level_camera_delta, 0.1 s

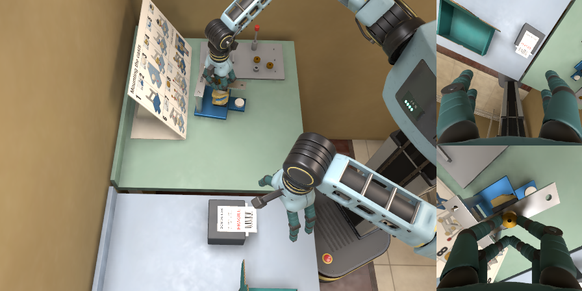R 21 999 768, 0 100 0, 80 0 -59, 18, tips 19 -17 130, 19 18 130, -19 5 126, -19 -5 127. L 157 754 260, 0 100 0, -43 0 90, 112, tips 19 66 131, 19 -66 131, -19 -66 131, -19 66 131. Camera 1139, 2 88 47, 100 -2 0

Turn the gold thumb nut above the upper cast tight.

R498500502500519500485t500524489i500463478m500477485r500523484 L500500500500500500500
